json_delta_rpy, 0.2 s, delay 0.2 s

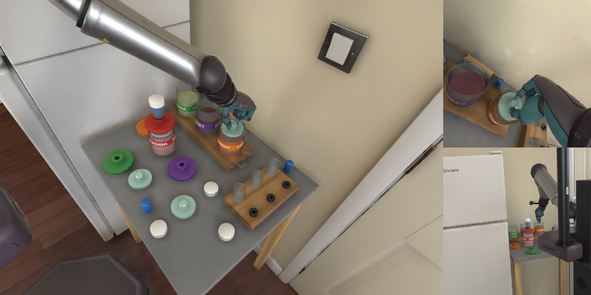R 660 -215 137, 1 -1 -100, 97 -25 1, 8, tips 15 30 124, 15 61 125, 6 45 63, -10 43 56, -22 42 51. Camera 171 -468 630, 58 34 -74, 57 -82 7

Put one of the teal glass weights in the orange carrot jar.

{"arm": {"grip": 0.00}}
